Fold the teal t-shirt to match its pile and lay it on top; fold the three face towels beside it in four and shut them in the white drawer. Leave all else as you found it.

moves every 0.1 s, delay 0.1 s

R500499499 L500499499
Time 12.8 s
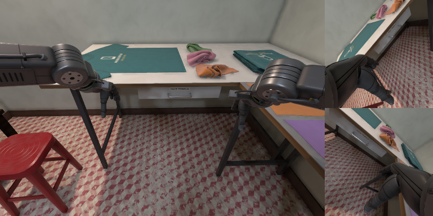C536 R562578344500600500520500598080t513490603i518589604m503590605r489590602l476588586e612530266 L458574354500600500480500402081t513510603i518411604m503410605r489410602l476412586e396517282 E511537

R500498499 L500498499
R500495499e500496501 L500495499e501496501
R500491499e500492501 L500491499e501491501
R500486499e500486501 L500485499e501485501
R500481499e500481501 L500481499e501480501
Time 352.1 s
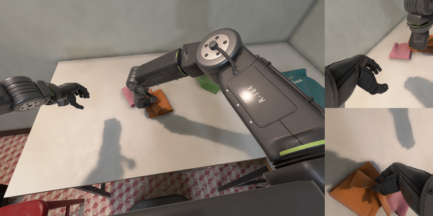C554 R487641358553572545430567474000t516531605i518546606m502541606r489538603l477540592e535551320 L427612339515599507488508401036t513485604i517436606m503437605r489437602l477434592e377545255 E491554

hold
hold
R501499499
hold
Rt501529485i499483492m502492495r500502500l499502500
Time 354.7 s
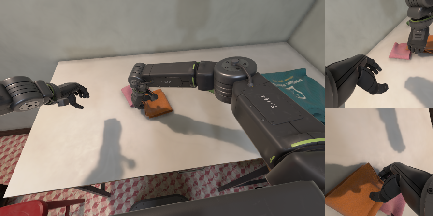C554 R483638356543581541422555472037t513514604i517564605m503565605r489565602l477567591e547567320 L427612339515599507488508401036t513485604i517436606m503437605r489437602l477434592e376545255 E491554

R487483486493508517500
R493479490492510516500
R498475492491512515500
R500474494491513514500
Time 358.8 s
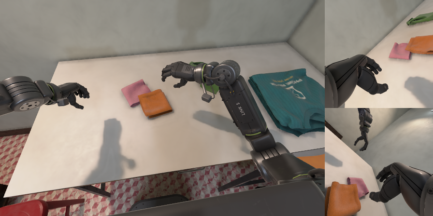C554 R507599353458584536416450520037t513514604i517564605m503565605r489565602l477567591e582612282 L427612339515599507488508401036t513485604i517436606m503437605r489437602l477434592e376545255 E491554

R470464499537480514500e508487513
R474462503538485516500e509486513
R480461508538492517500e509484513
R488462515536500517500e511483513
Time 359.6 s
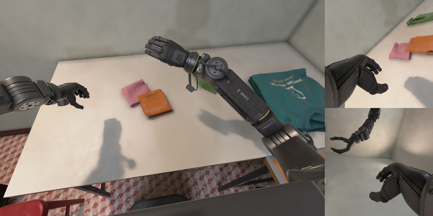C554 R495573363436521574433437460037t513514604i517564605m503565605r489565602l477567591e589600291 L427612339515599507488508401036t513485604i517436606m503437605r489437602l477434592e376545255 E491554

R535501552494526504500e517470512
R542510550484525502500e518469511
R547518546476524500500e519468509
R551524541472523499500e519467507
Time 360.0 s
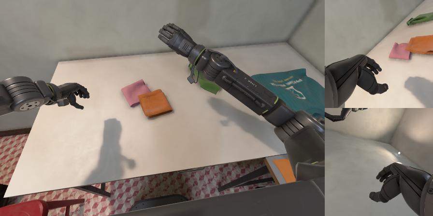C554 R507574381459524588428432486037t513514604i517564605m503565605r489565602l477567591e595591295 L427612339515599507488508401036t513485604i517436606m503437605r489437602l477434592e376545255 E491554

R553529535469521498500e519467504
R555533527467520497500e518468502
R556535518466518497500e517470500
R555535508466516497500e517471498
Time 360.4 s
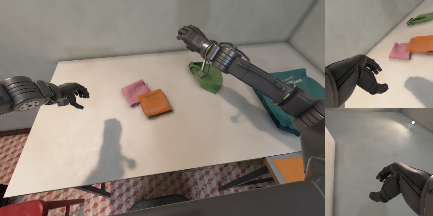C554 R526585392482556581428436528037t513514604i517564605m503565605r489565602l477567591e602580297 L427612339515599507488508401036t513485604i517436606m503437605r489437602l477434592e376545255 E491554

R553533500467514497500e516473496
R549530493468511497500e514474496
R544527487469509498500e512479495
R538522482471506500500e512481493
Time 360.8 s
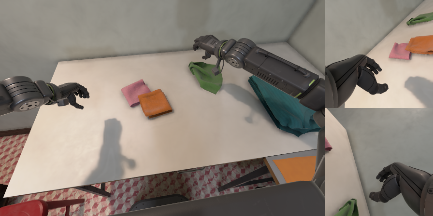C554 R544597392495583556433455560037t513514604i517564605m503565605r489565602l477567591e607571295 L427612339515599507488508401036t513485604i517436606m503437605r489437602l477434592e376545255 E491554

R533518479473505502500e510483494
R528513478476503503500e509485494
R522509479479502503500e507487495
R517505481483501503500e506490495
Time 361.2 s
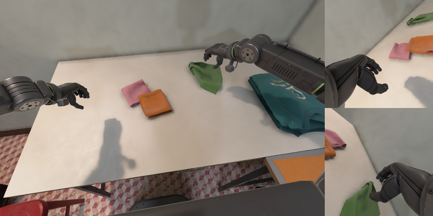C554 R555604385496596529438475574037t513514604i517564605m503565605r489565602l477567591e611565293 L427612339515599507488508401036t513485604i517436606m503437605r489437602l477434592e376545255 E491554

R513503484486500503500e505492495
R509502486489500503500e503495497
R506500490493500502500e502496498
R504500493496500502500
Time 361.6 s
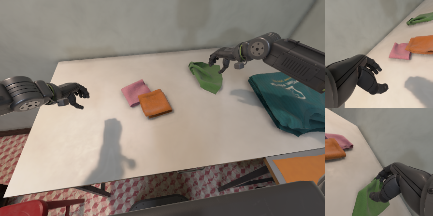C554 R559606379492599513439485578037t513514604i517564605m503565605r489565602l477567591e613562291 L427612339515599507488508401036t513485604i517436606m503437605r489437602l477434592e376545255 E491554

R502499496498500501500
hold
R500499499
hold
hold
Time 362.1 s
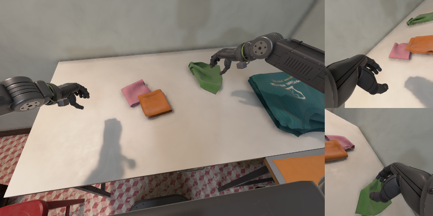C554 R560606378491599511439486578037t513514604i517564605m503565605r489565602l477567591e614561290 L427612339515599507488508401036t513485604i517436606m503437605r489437602l477434592e376545255 E491554

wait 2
B503496500
B510487500
B518476499
B525466499
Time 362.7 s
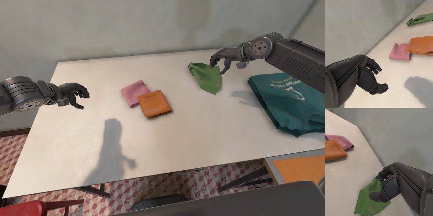C554 R561605379492599511439486578037t513514604i517564605m503565605r489565602l477567591e615561292 L427612340515599507488509401036t513485604i517436606m503437605r489437602l477434592e377545257 E491554

B530458498
B534453498
B535451498
B535452499
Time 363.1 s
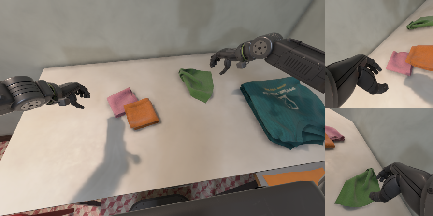C554 R560606378491599511439486578037t513514604i517564605m503565605r489565602l477567591e614561291 L427612339515599506488508401036t513485604i517436606m503437605r489437602l477434592e376545256 E491554

B533455499
B529461499
B523468499
B516478499
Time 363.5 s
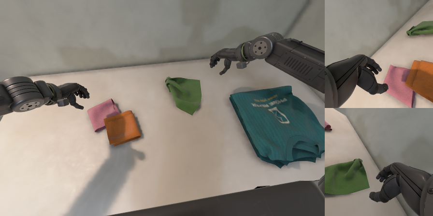C554 R560606378491599511439486578037t513514604i517564605m503565605r489565602l477567591e613561290 L426612339515599506488508401036t513485604i517436606m503437605r489437602l477434592e375545254 E491554

B508489499
hold
hold
hold
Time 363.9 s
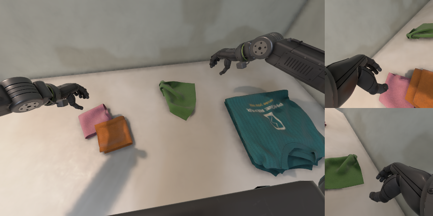C554 R559606377491599511439486578037t513514604i517564605m503565605r489565602l477567591e613561289 L426612338515599506488508401036t513485604i517436606m503437605r489437602l477434592e375545254 E491554

hold
hold
hold
hold
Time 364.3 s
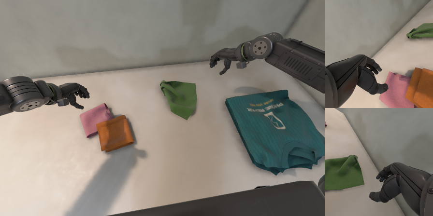C554 R560606378491599511439486578037t513514604i517564605m503565605r489565602l477567591e614561290 L427612339515599507488508401036t513485604i517436606m503437605r489437602l477434592e376545255 E491554

hold
hold
hold
hold
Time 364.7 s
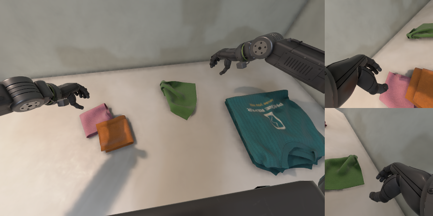C554 R560606378491599511439486578037t513514604i517564605m503565605r489565602l477567591e614561290 L427612339515599507488508401036t513485604i517436606m503437605r489437602l477434592e376545255 E491554

R499500500500499500500t500498500i500503500m500502500r500502500l500502500 L509499499500499500500t500503500i500497500m500496500r500496500l500497500
R497502502500498499500 L520499499
R495504504500496498500 L535500499500497499500
R493506506500495498500 L546500500500496499500
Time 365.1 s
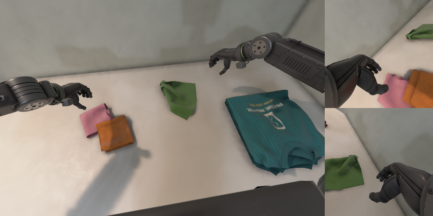C554 R560606379492599511438487577041t513513604i518566605m503566605r489567602l477568592e614561291 L431612339515599507489508401041t513487604i517434606m503433605r489433602l477432592e376546257 E491554

R492507507500494498500 L553501500500495498500
R492508507500493498500 L555501500500495498500e521502540
R492509507500493497500 L555501500499495498500
R492510506500493497500 L555501501499496499500
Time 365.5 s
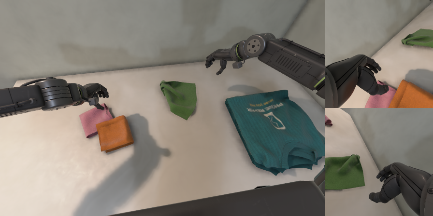C554 R557609381493599510432488572041t513512604i518567605m503566605r489567602l477568591e610563294 L448613339516598507495508400042t513488604i517433606m503433605r489433602l477432592e381547267 E491554

R491510506500493497500 L554502501499496499500
R491510507501493497500 L554502502500495499500
R490511507501492497500 L554502501499495499500e538505540
R490511507501492497500 L553502502499495499500e543505539
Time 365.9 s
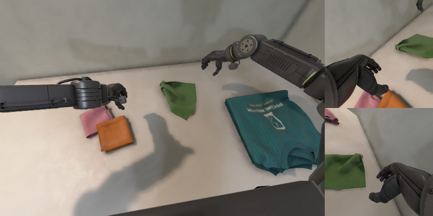C554 R554613384496599510426491566041t513512604i518567605m503566605r489567602l477568591e606565298 L466614340516598507501506400042t513488604i517433606m503433605r489433602l477432592e391549281 E491554

R491512507500492497500 L553503502499495499500e544505536
R491512507500492497500 L553504502500495499500
R490512508501492497500 L554505503499495499500
R489512508501491497500 L556507503499494500500e556511529
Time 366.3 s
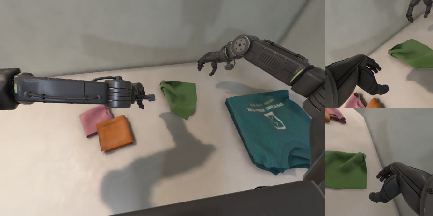C554 R551617387499600509419493559041t513512604i518567605m503566605r489567602l477568591e601567302 L484614341517598506507505400042t513488604i517433606m503433605r489433602l477432592e406550294 E491554

R488513508501490496500 L558510504498493500500e563506527
R488513508501489496500 L559513504498493499500e566503523
R488514508502488496500 L558516504498493499500e564507517
R488516508502489496500 L556519504499494499500e561516511
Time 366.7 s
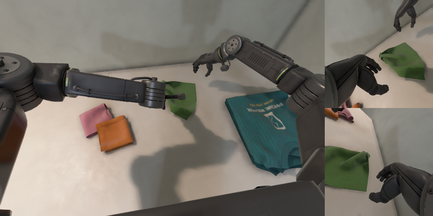C554 R548622390501599510413496549041t513512604i518567605m503566605r489567602l477568591e594569306 L504619343517599505515502401042t513488604i517433606m503433605r489433602l477431592e426553303 E491554

R488517507502490496500 L551521504499495499500e554529505
R489520505502492496500 L546524504499495499500e548540499
R491523504501494497500 L536528503e536549493
R493525502 L528531502e529550489
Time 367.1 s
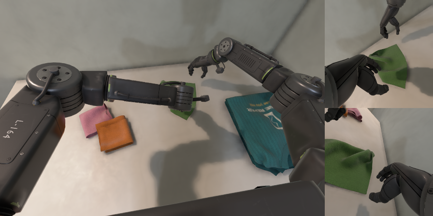C554 R544628393504599513408499538041t513512604i518567605m503566605r489567602l477568591e586572310 L522626345517599504521500402042t513488604i517433606m503433605r489433602l477431592e445561306 E491554

R495525501 L518532501e521546487
R496523500 L510530501e513538487
R497516499 L504521500
hold
